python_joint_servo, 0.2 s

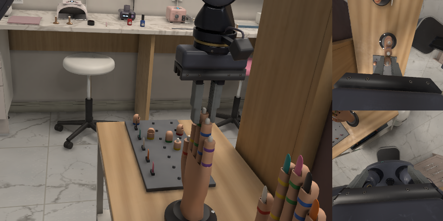R joints -39 15 22 77 -16 106 59, 287 -2 443, 0 0 -100, 0 -100 0, 110. L joints 2 31 3 76 -23 74 -58, 536 268 223, 0 0 -100, -91 -41 0, 18. Torso joints 507. Camera 552 -333 493, -12 90 -41, 98 18 9
right.servo_j([-0.673, 0.269, 0.388, 1.352, -0.278, 1.843, 1.031])
right.gripper.move(0.110)
left.servo_j([0.029, 0.540, 0.055, 1.323, -0.393, 1.300, -1.020])
left.gripper.move(0.018)
torso.move(0.507)

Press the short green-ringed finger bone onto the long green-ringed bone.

right.servo_j([-0.673, 0.269, 0.388, 1.353, -0.278, 1.842, 1.031])
left.servo_j([0.029, 0.541, 0.055, 1.323, -0.393, 1.301, -1.020])
left.gripper.move(0.033)
